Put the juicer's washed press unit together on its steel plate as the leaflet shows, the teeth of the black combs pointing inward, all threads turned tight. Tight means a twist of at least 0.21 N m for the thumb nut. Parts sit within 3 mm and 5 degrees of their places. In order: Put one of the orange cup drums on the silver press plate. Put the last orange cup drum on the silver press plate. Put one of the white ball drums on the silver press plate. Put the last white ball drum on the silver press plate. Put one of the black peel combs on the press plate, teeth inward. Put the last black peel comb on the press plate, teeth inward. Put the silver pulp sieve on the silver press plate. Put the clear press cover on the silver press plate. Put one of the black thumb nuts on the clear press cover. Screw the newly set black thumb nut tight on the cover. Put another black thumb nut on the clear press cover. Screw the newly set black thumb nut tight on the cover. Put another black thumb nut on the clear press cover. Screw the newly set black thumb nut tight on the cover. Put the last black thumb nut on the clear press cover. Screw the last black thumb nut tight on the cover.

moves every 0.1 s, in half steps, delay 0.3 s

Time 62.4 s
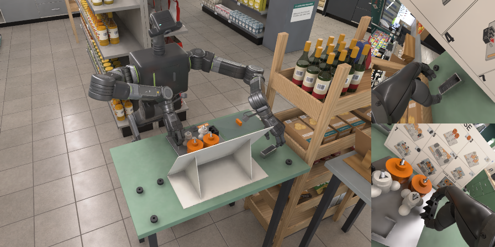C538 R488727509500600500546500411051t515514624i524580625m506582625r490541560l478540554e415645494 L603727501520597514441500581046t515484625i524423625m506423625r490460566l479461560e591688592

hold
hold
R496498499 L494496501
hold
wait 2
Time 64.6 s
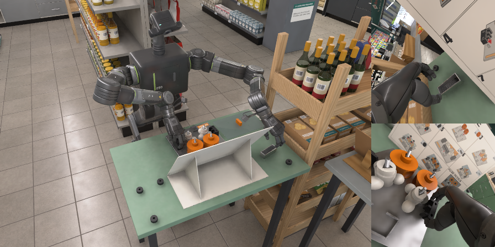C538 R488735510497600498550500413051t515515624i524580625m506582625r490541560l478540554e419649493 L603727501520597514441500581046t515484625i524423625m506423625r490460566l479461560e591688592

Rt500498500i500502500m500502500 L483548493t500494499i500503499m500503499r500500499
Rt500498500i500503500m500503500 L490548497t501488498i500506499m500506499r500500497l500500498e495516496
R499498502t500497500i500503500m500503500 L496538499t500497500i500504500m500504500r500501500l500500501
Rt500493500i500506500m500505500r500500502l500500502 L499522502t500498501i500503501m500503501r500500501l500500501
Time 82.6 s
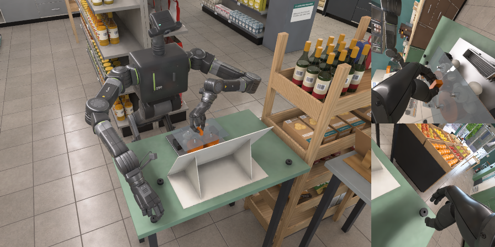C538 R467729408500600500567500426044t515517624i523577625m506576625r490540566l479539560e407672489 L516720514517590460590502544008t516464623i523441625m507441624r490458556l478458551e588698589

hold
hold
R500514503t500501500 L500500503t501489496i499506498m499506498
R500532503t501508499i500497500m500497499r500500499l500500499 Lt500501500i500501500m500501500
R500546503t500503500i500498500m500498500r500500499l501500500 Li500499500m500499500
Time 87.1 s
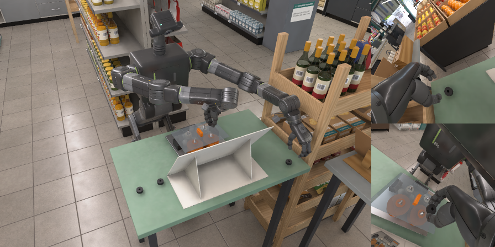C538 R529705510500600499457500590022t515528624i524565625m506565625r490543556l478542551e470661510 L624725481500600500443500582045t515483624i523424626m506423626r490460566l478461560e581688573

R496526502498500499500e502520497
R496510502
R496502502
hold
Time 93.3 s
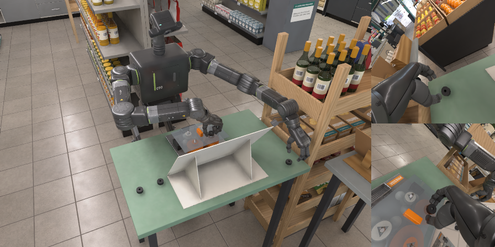C538 R529721510499600500580500560033t515523624i524571625m507571625r490541566l479538558e434678490 L624729480500600500443500582045t515483624i523424626m506423626r490460566l478461560e581690573

R499498502500394500500t500504500m500495500e607478554
R497496500498416499500t500499500i500496500m500497500
R496496499497464500500t500501500i500501500m500499500
R496498499497518500500t500510498i500496499m500495498r500500498l500500498
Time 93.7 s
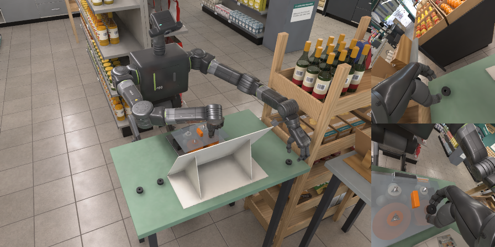C538 R530721511500600501503499600026t515526624i523568625m507566625r490541566l479539560e458680500 L624730480500600500443500582045t515483624i523424626m506423626r490460566l478461560e581690573

R494498498497568500500t501516496i499495498m499493497r500500497l501500497e436506463
R494498498498598499500t501514496
R494498501500612500500t503515496i499494499m499492497r500500497l501501497e394502452
R494498501500618500500t504516495i499492498m500491496r500500497
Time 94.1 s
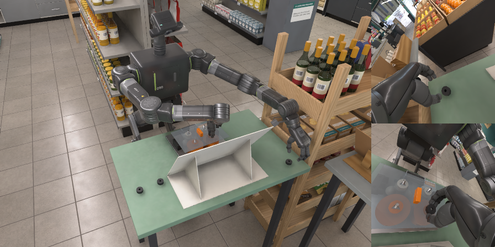C538 R530721511500600500498500600023t515527624i524566625m507565625r490541565l479539559e461679501 L624729481500600500443500582045t515483624i523424626m506423626r490460566l478461560e581690573

R496498502500610500500t504518494i499491497m500489495l500500498
R495498504500602497500t505520493i499490497m500488495r500500497l500500498e427464481
R495496504500596497500t505521493i499489497l500500498
R495496504501592498500r500500497l500501498
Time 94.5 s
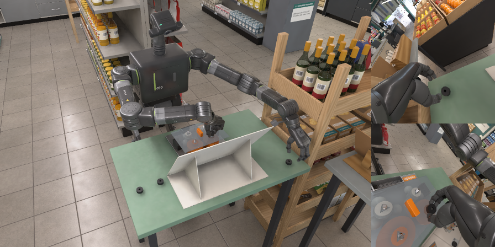C538 R530721510499600500573501568021t514529623i523566625m506565625r490541561l479540555e438679491 L624729480500600500443500582045t515483624i523424626m506423626r490460566l478461560e581690573

R495498504501586498500r500501497l500501498
R496498505500586500500t505519494i498490498m500489496l500501498e499476502
R495498506500590500500t504518494e519522501
R496498505498596499500t504516495i498490497m500490496r499501499l500501499e541534505
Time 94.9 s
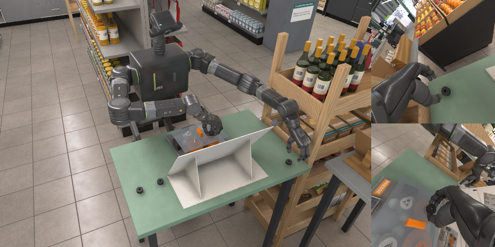C538 R530721510499600500598501518020t514530623i524566625m506564625r490541559l479540553e430671489 L624729480500600500443500582045t515483624i523424626m506423626r490460566l478461560e581690573

R496498505498606499500t504515495i499491497
R498498506500612500500t504514496m499491496r499501499
R498498506500616500500t503513496i499492498r500501499e595476533
R499498504499618502500t503514496e605474543
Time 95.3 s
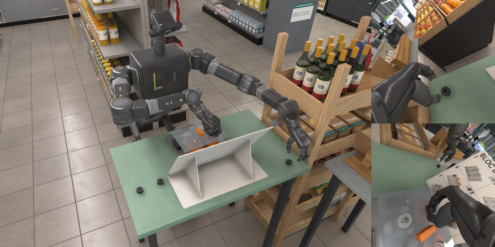C538 R529721511500600501585501448021t515530624i523566625m507565625r490542557l478542551e436672490 L624729480500600500443500582045t515483624i523424626m506423626r490460566l478461560e581690573

R499498504497618500500t503515496i499491498e604468551
R499498504497614500500t502512497i499493498m500493498e594474554
R500496503497598500500t501504499i500498499m500498499
R499498502499576502500t501500500i500501500m500501500
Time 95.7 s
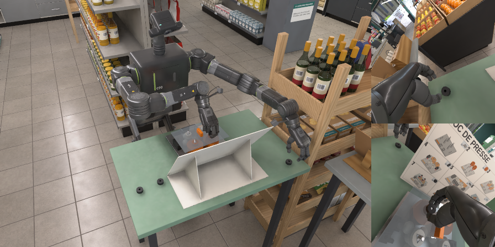C538 R530721511500600501521501402021t515529624i524566625m506564624r490543556l478542551e454668498 L624730480500600500443500582045t515483624i523424626m506423626r490460566l478461560e581690573

R499498502500542500500t501499500i500502500m500501500
R499498502500516500500t501498500i500502500m500502500
Rt501498500i500503500m500502500
Rt500497500m500502500
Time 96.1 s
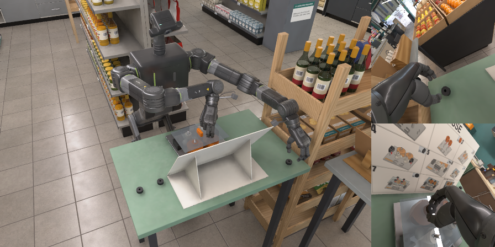C538 R530721511500600500469500405024t515528624i524568625m506566625r490543556l478542551e465667505 L624729480500600500443500582045t515483624i523424626m506423626r490460566l478461560e581690573

Ri500501500
Rt500498500i500499500m500502500r500499502l500499501
Rt500498500i500500501m500502500r500497503l501497503
Rr500498506l501498505
R498496499i500501500r500499504l500499503
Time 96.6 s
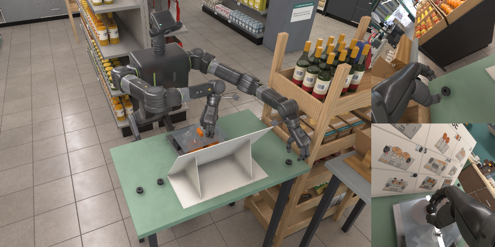C538 R530721511500600500468500405030t515525624i524571625m506569625r490543556l478542551e466667505 L624729480500600500443500582045t515483624i523424626m506423626r490460566l478461560e581690573

Rm501501500r500500503l500500502
Rr500500502l500500502
Rr500500502
Rr500500502
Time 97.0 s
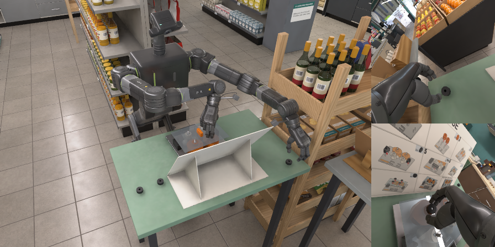C538 R530721511500600500468500405032t515523624i524571625m506570625r490540562l478539555e466667505 L624729480500600500443500582045t515483624i523424626m506423626r490460566l478461560e581690573

R496498502500496500500r500500502l500500502
R496498502500486500500r500500502
R497498500498472499500r500500502
R496496499500454500500l501500501
R494496501500432500500e451480472
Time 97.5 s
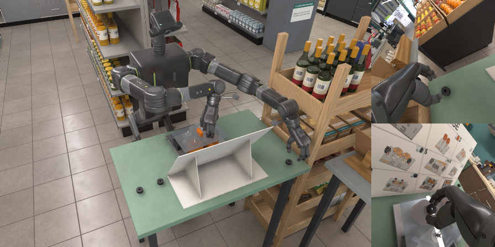C538 R530721511500600500470500405033t515523624i524571625m507571625r490540564l478539558e466667505 L624729480500600500443500582045t515483624i523424626m506423626r490460566l478461560e581690573

R494498501500408500500
R497500500501392498500
R497500500501388498500e409506458
R497498500501386498500
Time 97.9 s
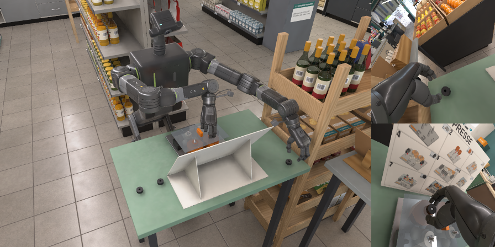C538 R530721511500600500516500401033t515523624i524571625m507571625r490540566l479539559e456664499 L624729480500600500443500582045t515483624i523424626m506423626r490460566l478461560e581690573

R494498501500386500500e413514470
R496498499501392498500e424512479
R497496500501402498500e445506487
R498496499501410498500
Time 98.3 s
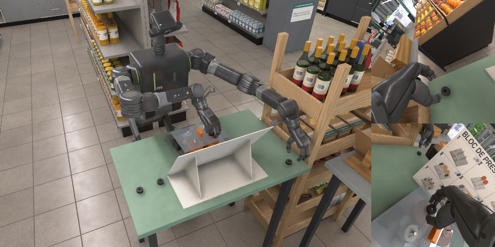C538 R530721511499600500581501442033t515523624i524571625m507571625r490540566l479539559e438666492 L624729480500600500443500582045t515483624i523424626m506423626r490460566l478461560e581690573

R498498499501414498500
R500496497501416498500
R498496499501414498500e516562499
R499498502500406500500
